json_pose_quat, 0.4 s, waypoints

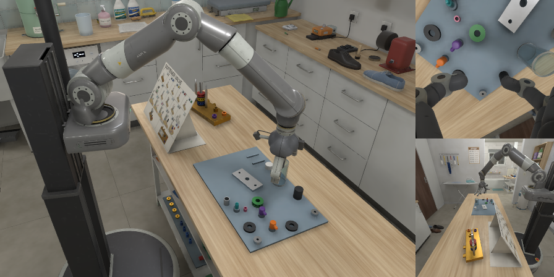R 667 -198 161, 0 0 -100, 53 85 0, 52, tips 0 -39 161, 30 122 159, 0 36 163, -30 123 159. Base. Camera 268 -1061 936, 14 81 -57, 99 -17 0
{"arm": {"position": [0.667, -0.198, 0.161], "rotation": [0.003, -0.277, -0.961, -0.002], "gripper": 0.052, "thumb": [0.000, -0.039, 0.161], "index": [0.030, 0.122, 0.159], "middle": [0.000, 0.036, 0.163], "ring": [-0.030, 0.123, 0.159]}, "base": [0.000, 0.000, 0.000]}

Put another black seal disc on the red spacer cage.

{"arm": {"position": [0.686, -0.293, 0.106], "rotation": [-0.002, -0.253, -0.967, -0.002], "thumb": [0.000, -0.039, 0.160], "index": [0.030, 0.125, 0.156], "middle": [0.000, 0.037, 0.163], "ring": [-0.030, 0.125, 0.157]}}
